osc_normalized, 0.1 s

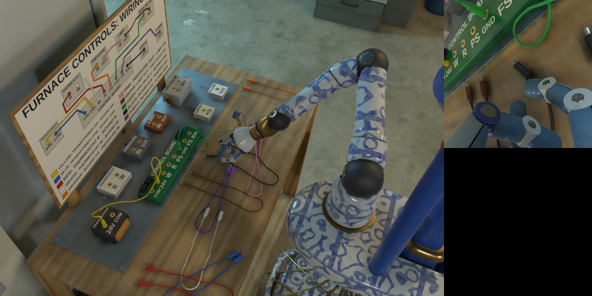R 527 -72 880, 68 35 -65, -58 -28 -76, 24, tips 0 29 102, 14 8 147, -14 8 147. Base. Camera 127 798 2071, 26 -58 -77, -91 -42 1

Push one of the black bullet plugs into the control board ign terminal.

[0.030, -0.006, -0.047, 0.002, 0.002, 0.015, 0.66, 0.000, 0.000, 0.000, 0.000, 0.000, 0.000, 0.000, 0.000, 0.000, 0.000, 0.000, 0.000]
